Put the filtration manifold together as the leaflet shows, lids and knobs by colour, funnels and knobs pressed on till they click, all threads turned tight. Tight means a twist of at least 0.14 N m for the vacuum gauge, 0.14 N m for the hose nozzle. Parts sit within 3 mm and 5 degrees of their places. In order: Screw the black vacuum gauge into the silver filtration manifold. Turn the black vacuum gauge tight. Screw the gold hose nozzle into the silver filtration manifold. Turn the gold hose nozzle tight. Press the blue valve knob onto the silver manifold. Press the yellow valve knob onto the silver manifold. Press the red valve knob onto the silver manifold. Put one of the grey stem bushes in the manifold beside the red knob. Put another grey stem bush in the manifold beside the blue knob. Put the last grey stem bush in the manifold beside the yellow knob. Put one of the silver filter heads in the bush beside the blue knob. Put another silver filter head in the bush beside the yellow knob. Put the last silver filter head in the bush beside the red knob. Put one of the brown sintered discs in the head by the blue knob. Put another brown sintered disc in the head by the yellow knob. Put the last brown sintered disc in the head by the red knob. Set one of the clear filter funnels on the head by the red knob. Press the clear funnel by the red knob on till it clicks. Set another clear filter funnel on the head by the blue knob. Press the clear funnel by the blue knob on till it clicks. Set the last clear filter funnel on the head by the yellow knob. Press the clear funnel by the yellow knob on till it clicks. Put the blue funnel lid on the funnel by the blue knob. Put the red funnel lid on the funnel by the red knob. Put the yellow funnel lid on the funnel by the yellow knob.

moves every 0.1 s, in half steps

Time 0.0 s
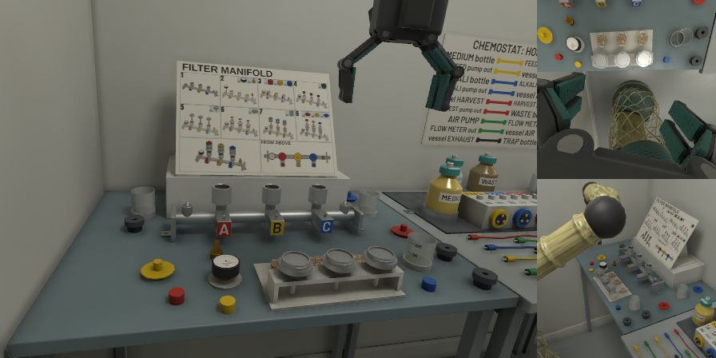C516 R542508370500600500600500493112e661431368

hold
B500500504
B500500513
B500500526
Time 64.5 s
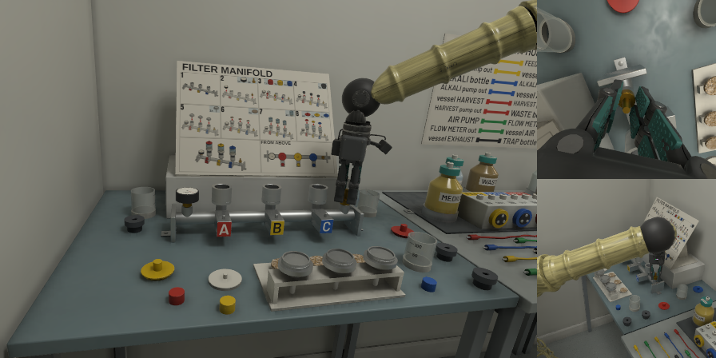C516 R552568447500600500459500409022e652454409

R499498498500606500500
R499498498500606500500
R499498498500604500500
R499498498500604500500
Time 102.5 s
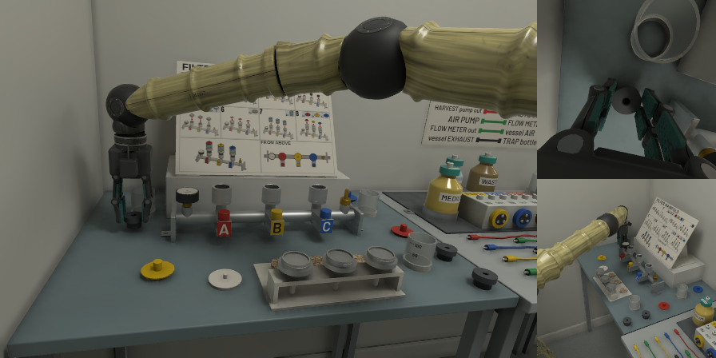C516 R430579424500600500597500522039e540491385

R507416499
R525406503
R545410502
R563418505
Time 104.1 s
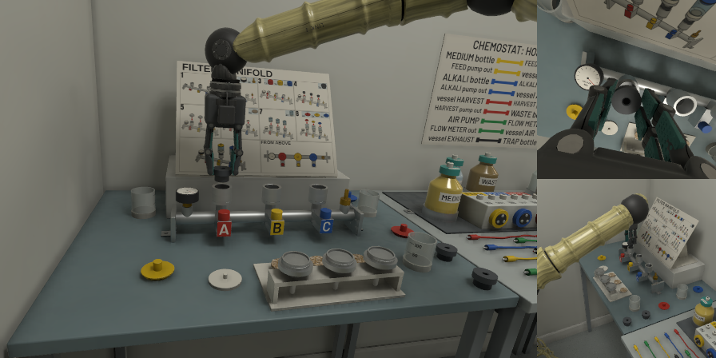C516 R477550429500600500597500522039e590455406

hold
hold
hold
R502502499
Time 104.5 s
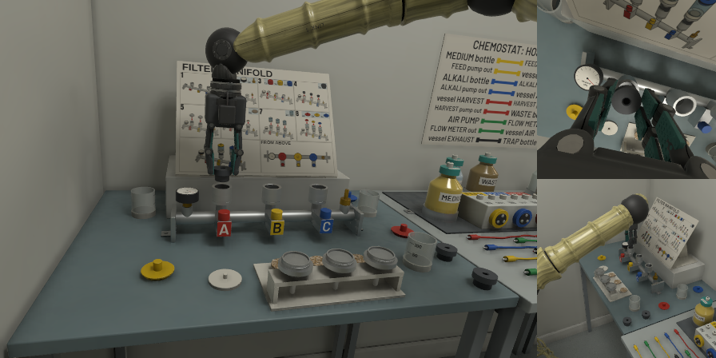C516 R477550429500600500597500522039e590455406

R500506500
R500510500
R500512500
R500510500
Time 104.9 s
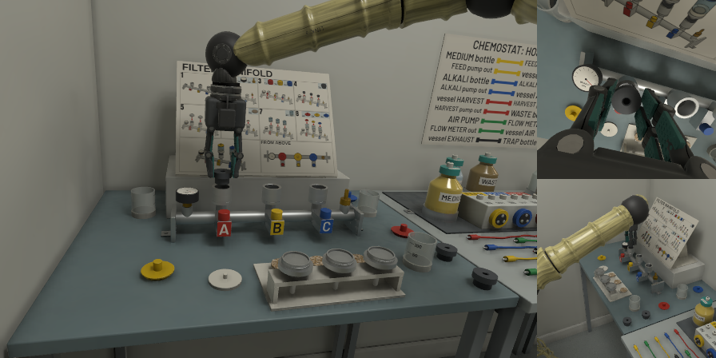C516 R478552429500600500597500522039e590456406

R500510500
R500510500
R499510498
R499510498
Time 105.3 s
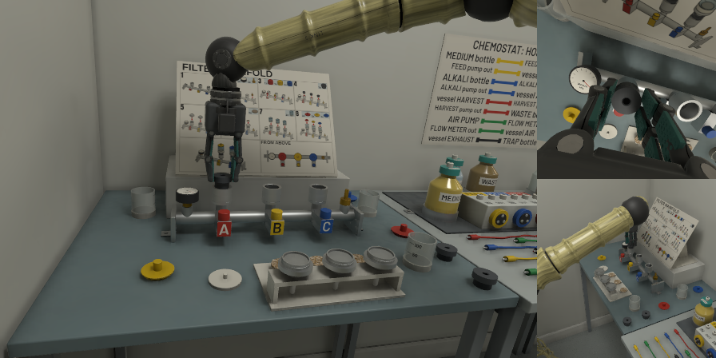C516 R478555429500600500597500522039e590458406

R500510500
R500512500
R500512500
R499510498
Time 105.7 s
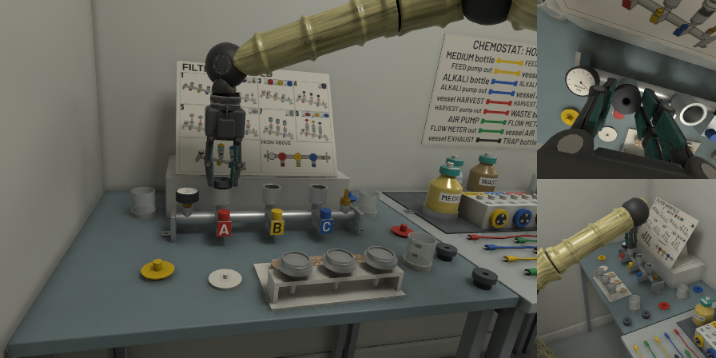C516 R478557429500600500597500522039e589459407

R499506498
hold
hold
R500502500500500500510
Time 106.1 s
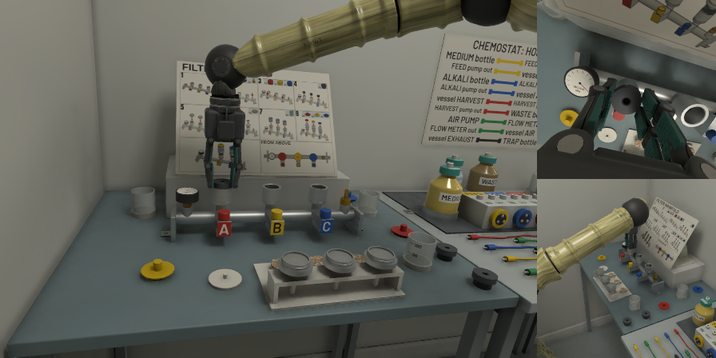C516 R477558429500600500597500522039e589459407

hold
hold
hold
hold
hold
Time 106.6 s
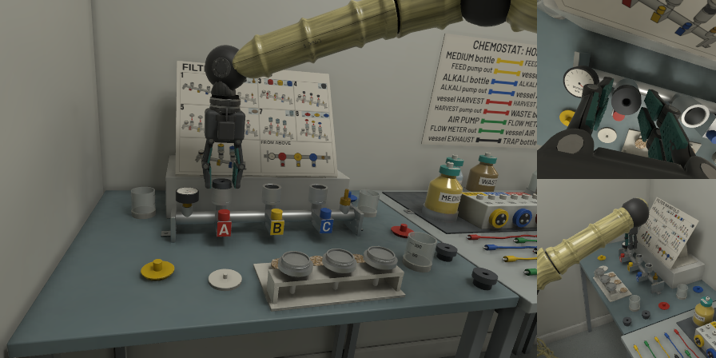C516 R477558429500600500597500522049e589459407

hold
R502476499500512500500
R507456497501526502511
R537448488501532502500
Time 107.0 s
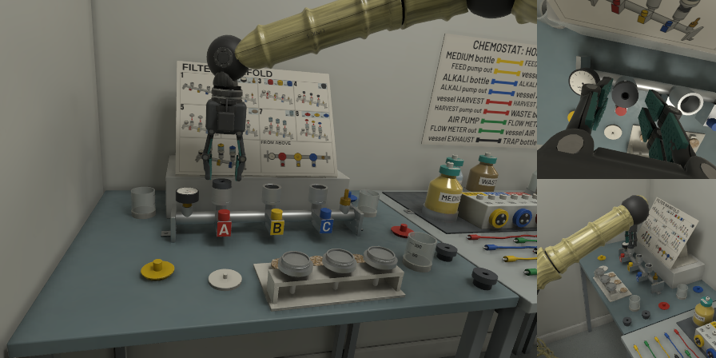C516 R479552428500600501600500510059e591456406

R572458481502532499500e566442496
R594476476502532499500e582444496
R603496471500532500500e588454498
R606508472500532500500
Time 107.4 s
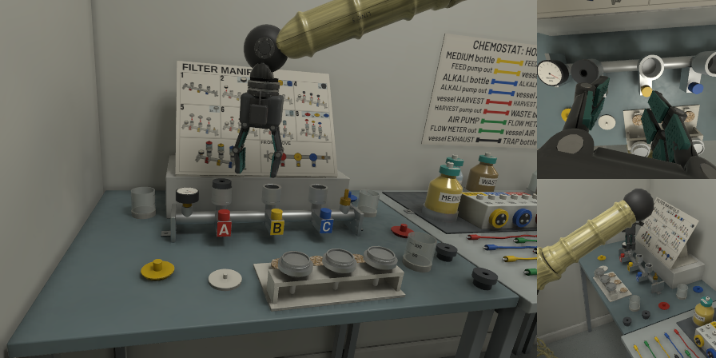C516 R499548423500600502599501485060e607445405

R606510472500532500500
R606512472500530497500
R606514472500530497500
R604516473500532497500
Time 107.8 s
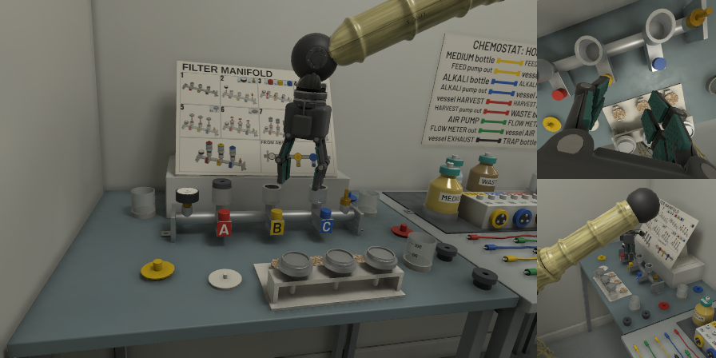C516 R522551417501600503593501462060e627438404

R604516473500532497500
R606516472500532497500
R606516472500532500500e582482480
R604516473499532498500
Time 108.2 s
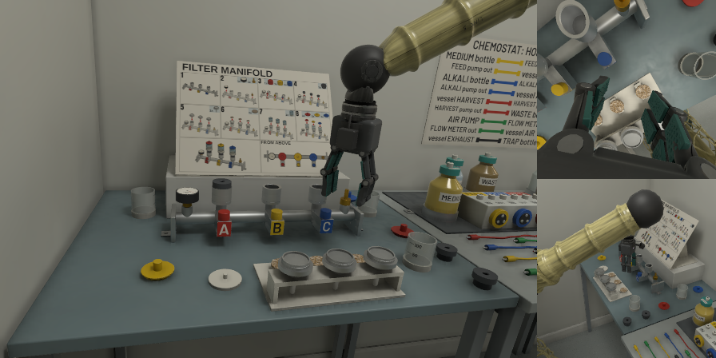C516 R545554411501600504581501441060e645434400

R604514473500530497500
R604516473500530497500
R606516472500532497500
R606516472500532497500
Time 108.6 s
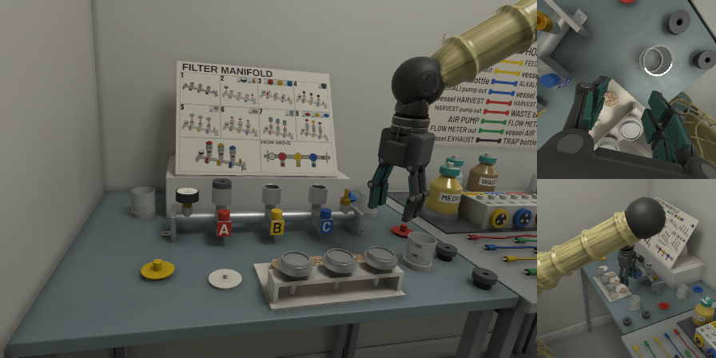C516 R568558405503600504564501424060e664433395

R603514471500532497500
R603514471499532496500
R604516473499532496500
R605518474502530496500
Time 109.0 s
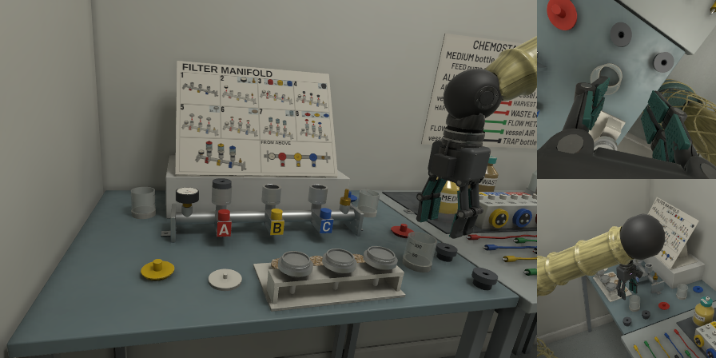C516 R591561399505600503544500410060e686436388

R602520474502530496500
R591534476499532496500
R576548480499530496500
R545554489500518497500
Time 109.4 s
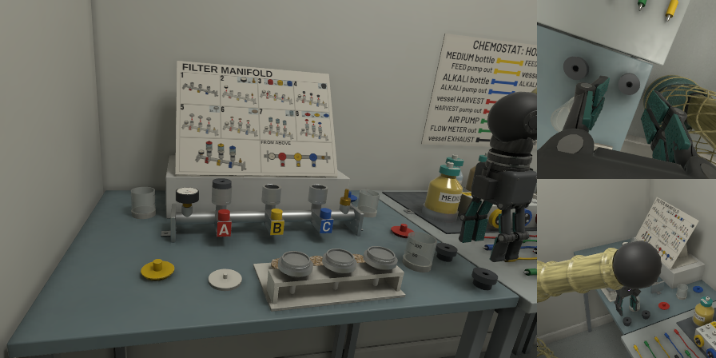C516 R609569394507600502524500403060e704444380

R516548497
R502530499
hold
hold
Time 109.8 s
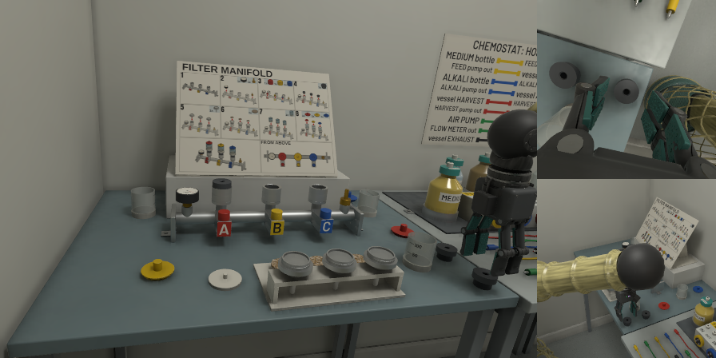C516 R610575394507600502523500403060e703447382

hold
hold
hold
hold
R498500501
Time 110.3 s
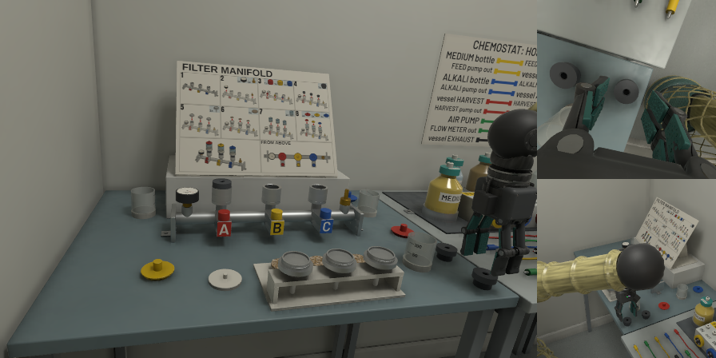C516 R610575394507600502523500403060e703447382

hold
hold
hold
R502514499
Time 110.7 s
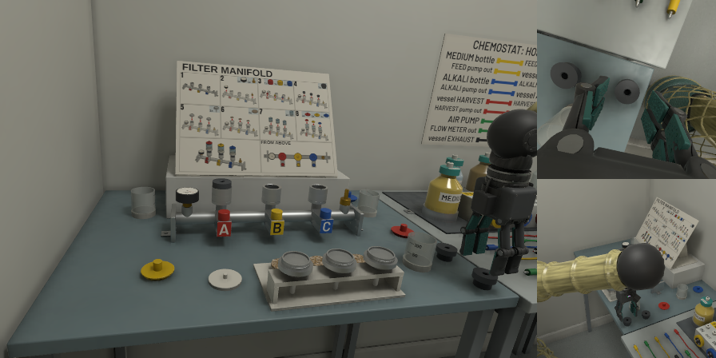C516 R610575394507600502523500403060e703447382

R504530499
R504532502
R503522500
R502510499
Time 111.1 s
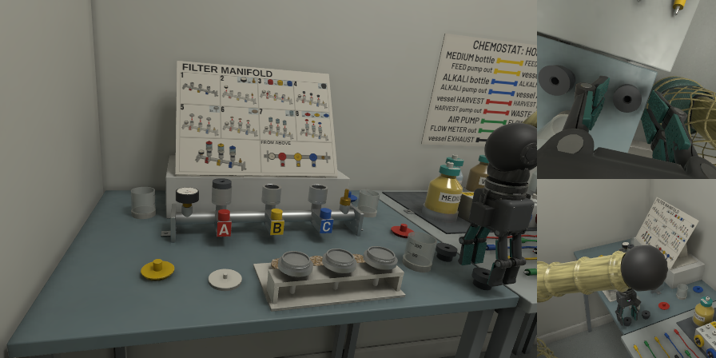C516 R611581394508600502523500403060e701449385

R499502498
hold
R499500498500500500475
hold
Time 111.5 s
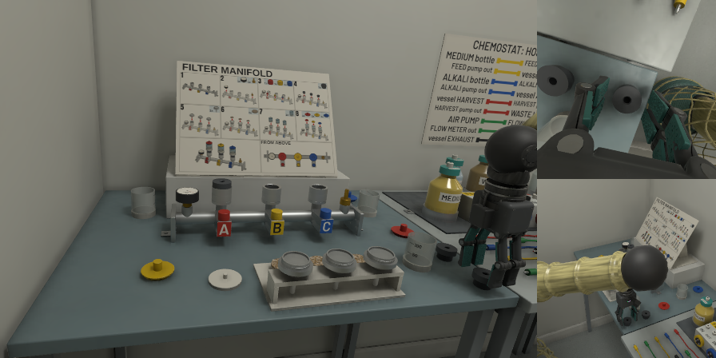C516 R611581394507600502523500403060e701449385

hold
hold
hold
hold
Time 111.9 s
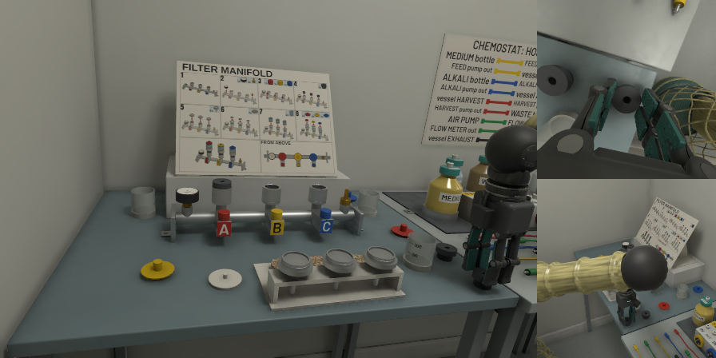C516 R611581394507600502523500403039e701450385

R497484503500484500500
R493466503500466500500
R480444511500460500500e497472484
R467430519502458499500e490466488
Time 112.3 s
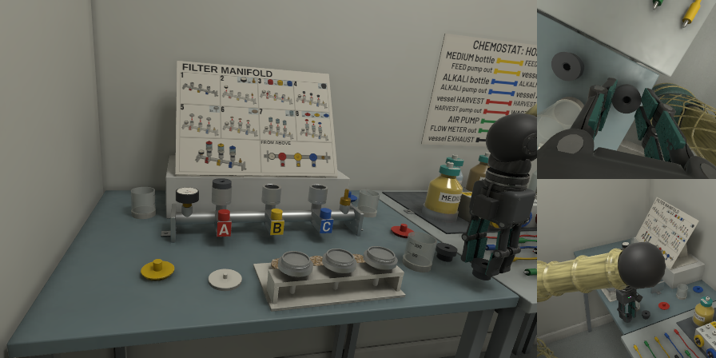C516 R609574396507600503542500409039e702446382

R451424529499458498500e473462496
R439430536499460498500
R427446543500460500500
R418460548501458502500
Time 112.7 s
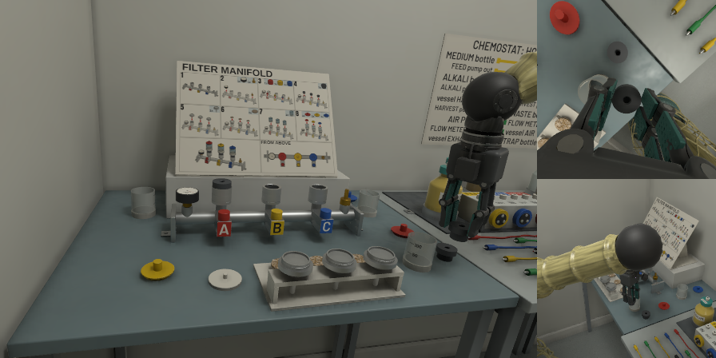C516 R596560403507600505568499427039e693437384

R415468551501458502500
R415472551500460500500
R413474552500460500500
R415474553501460502500
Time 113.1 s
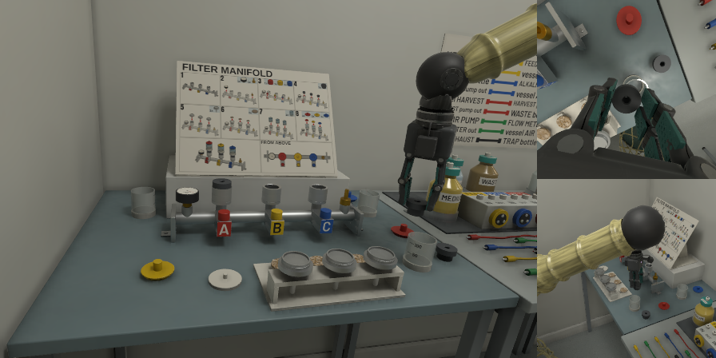C516 R577553415505600506587498451039e676433391

R415474553501460502500
R413474552501460502500
R413474552501458502500
R415474553501458502500
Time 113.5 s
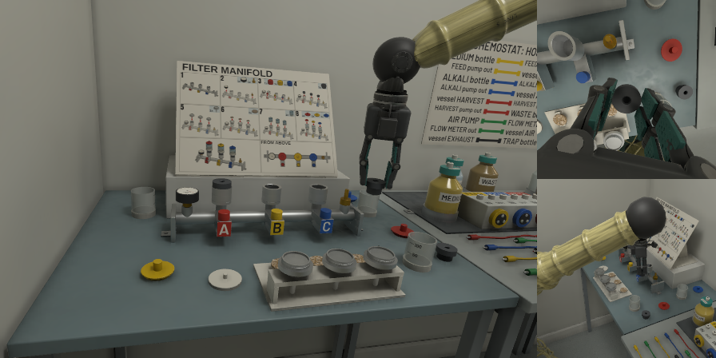C516 R558548426503600507598499481039e661434397

R416474552501460502500
R415476553501460502500
R418492551501460502500
R425510547501462502500
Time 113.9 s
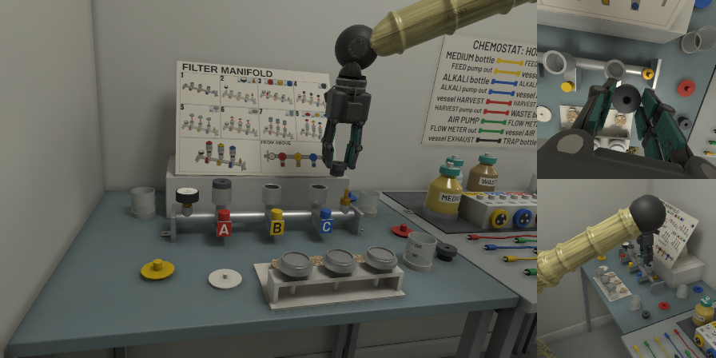C516 R540543437500600507599499512039e646438402

R454530529501476502500
R484540513
R501528502
hold
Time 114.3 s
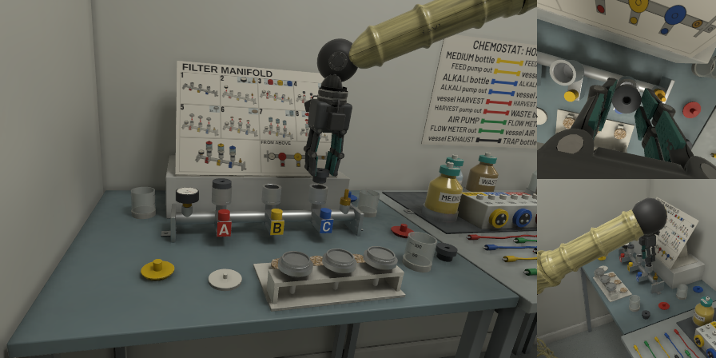C516 R534550441499600507597500523039e640443406

hold
hold
hold
hold
R502500499
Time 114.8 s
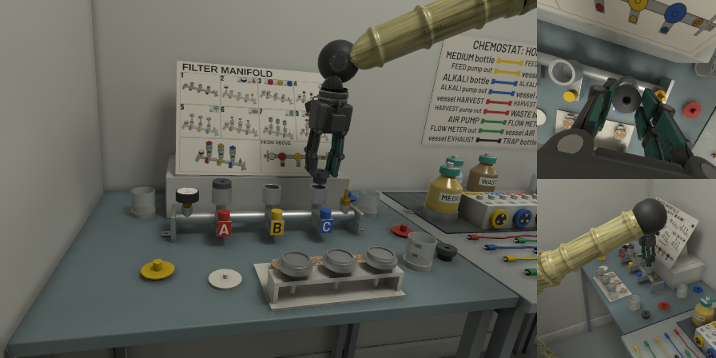C516 R534550441499600507597500522039e640443406

hold
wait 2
R500500500
R500504503
R499508506
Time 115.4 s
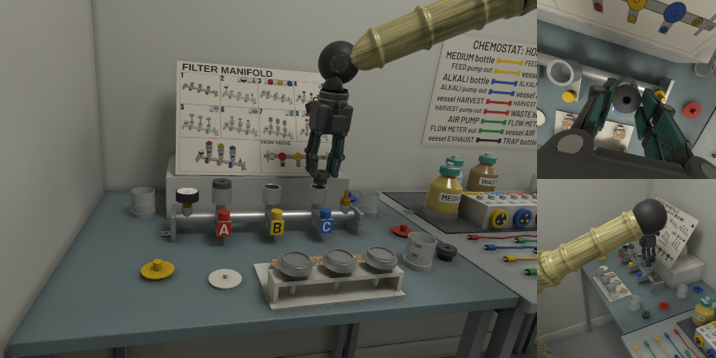C516 R534551442499600507597500522039e640443406

R498510504
R498510501
R499510498
R500510497
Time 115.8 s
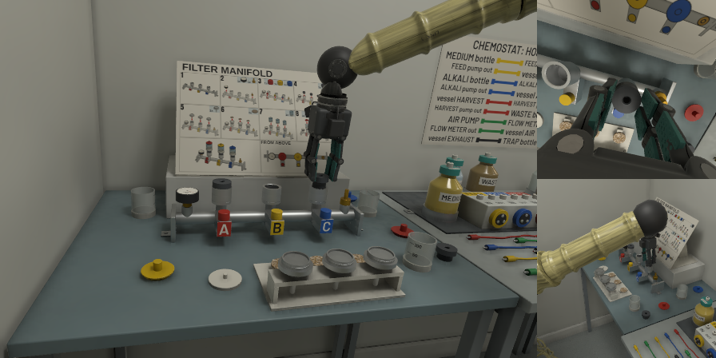C516 R534553442499600507597500522039e640444407

R500510497e492498499
R500510500
R500510500
R499510498
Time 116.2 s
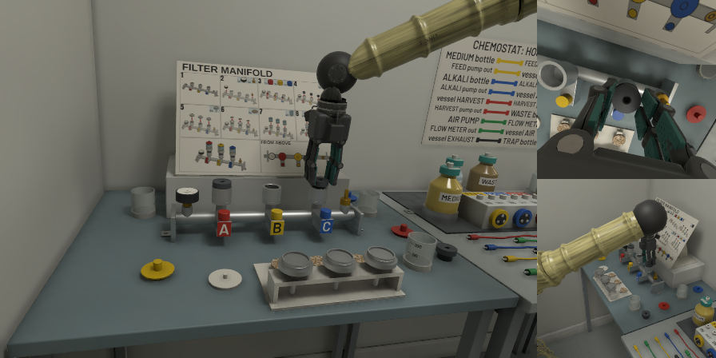C516 R534556442499600507597500522039e639444407

R499510498
R499506498
hold
hold
hold
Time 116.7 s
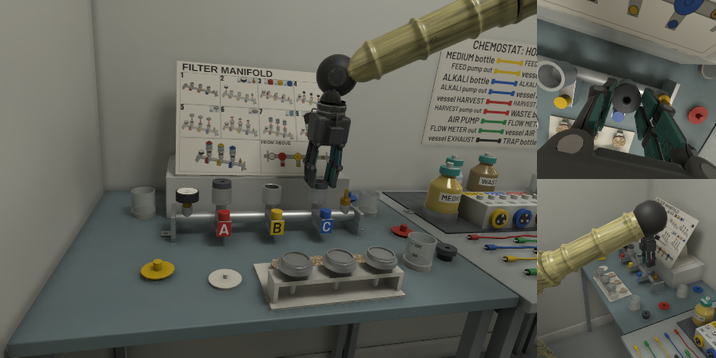C516 R534557442499600507597500522039e638445407

R500500500500500500511
hold
hold
hold
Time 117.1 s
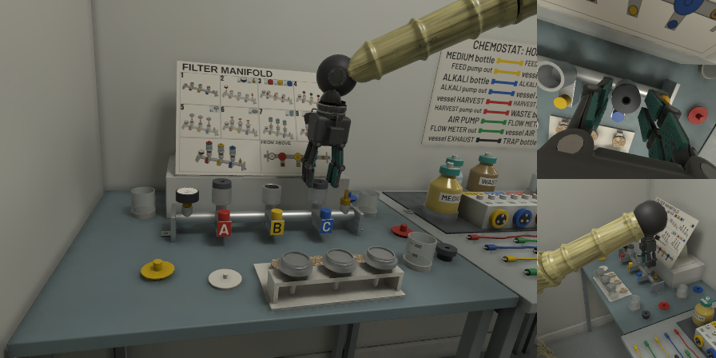C516 R534557442499600507597500522050e638445407

hold
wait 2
R500478497
R506456495499500498500
R537450486497500500500
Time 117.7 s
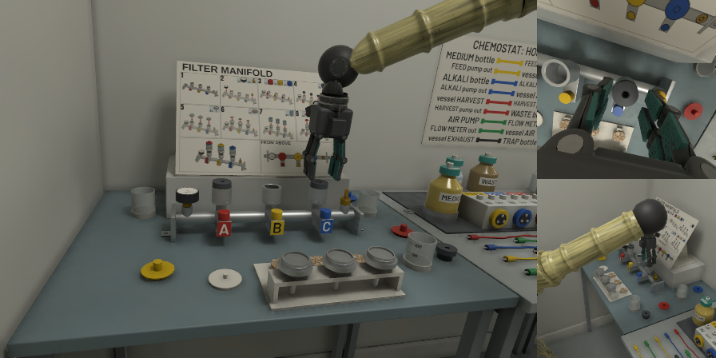C516 R535551441499600507597499523050e640443406

R571462476497500500500
R593484472497500500500
R599502467
R599516464496500498500
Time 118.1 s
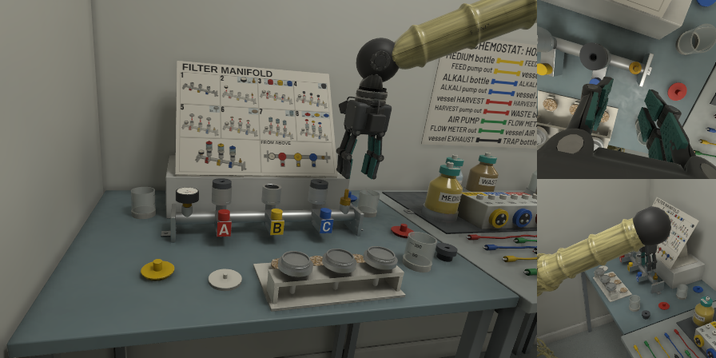C516 R555548435499600505597500523050e660442402

R598520465
R599526467496500498500e594520476
R599530467
R596530466496500498500
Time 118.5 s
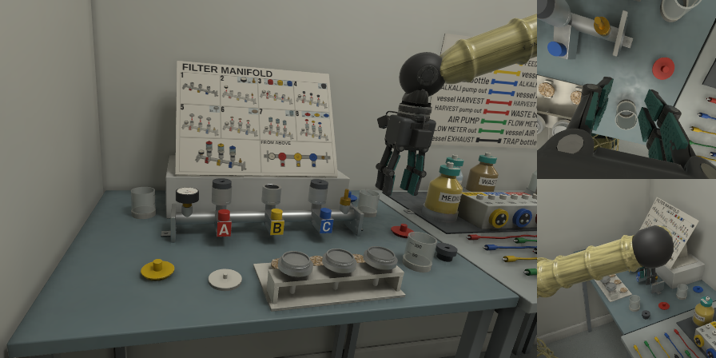C516 R577554428499600503597500523050e681447396

R596530466
R596532466
R595538468497500497500
R583552472496500498500
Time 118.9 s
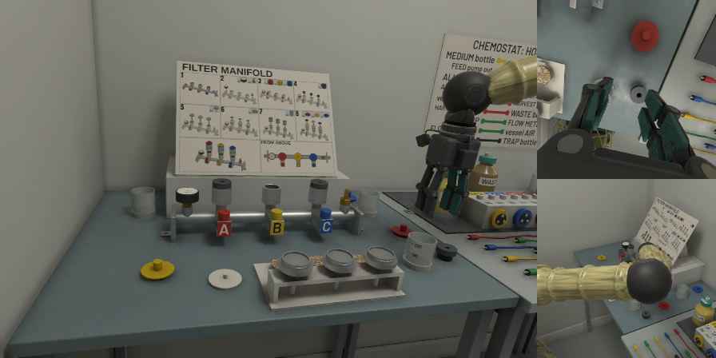C516 R598562420499600501597500523050e703458388

R564564477
R536564487
R512550496
R502528499
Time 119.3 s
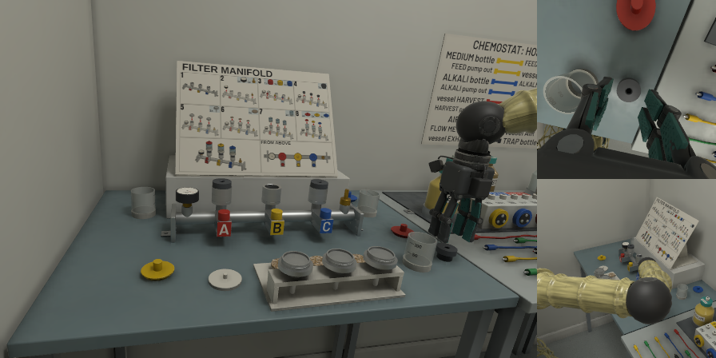C516 R605574418500600500597500523050e710467386

R497508500
hold
R499498498499500498500
hold
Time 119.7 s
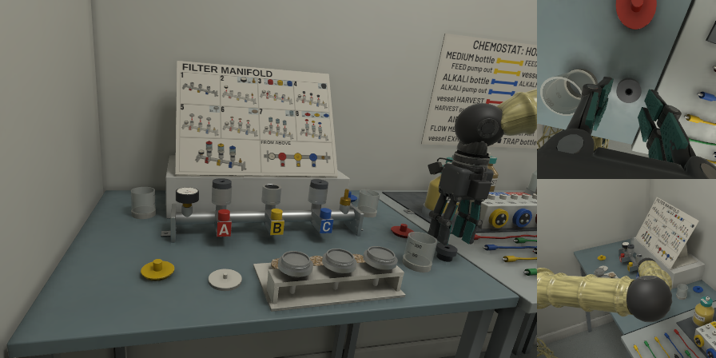C516 R604575418500600500597500523050e709467386

hold
hold
R500500500
R501506502
R503516503
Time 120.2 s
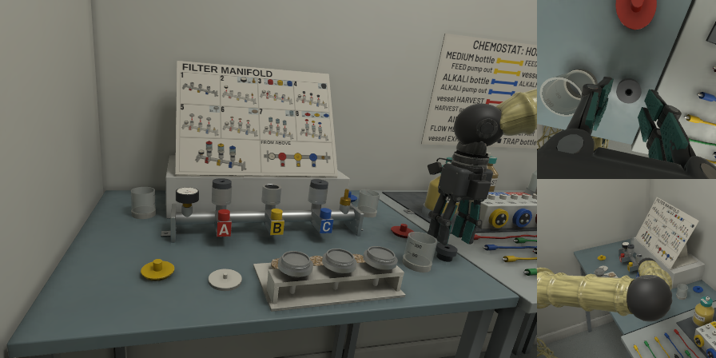C516 R605575418501600500597500523050e709467386

R504524505
R501526504
R498522501
R499516498
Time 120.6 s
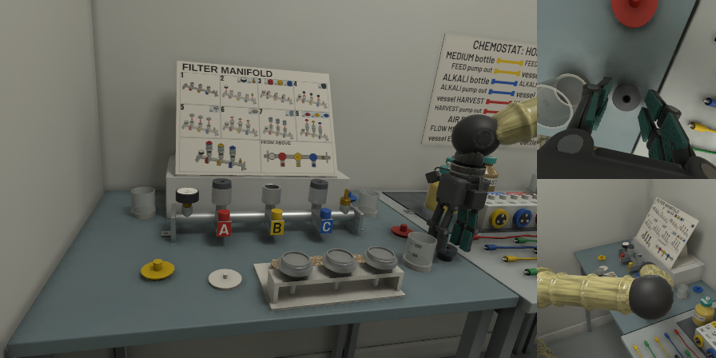C516 R605581419501600500597500523050e707468388

R499508498
R499504498
hold
hold
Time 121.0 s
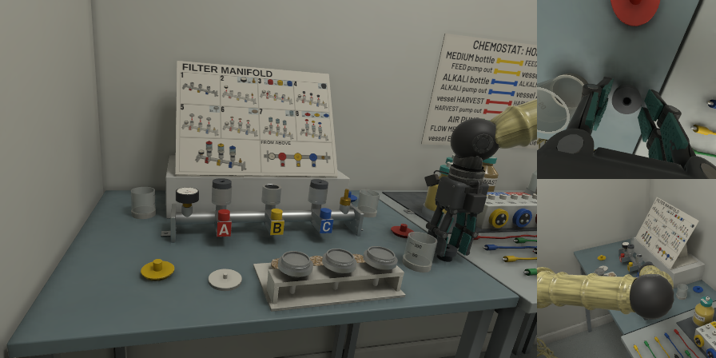C516 R605582419501600500597500523050e707468389

R500498500501500502486
hold
hold
R499500498
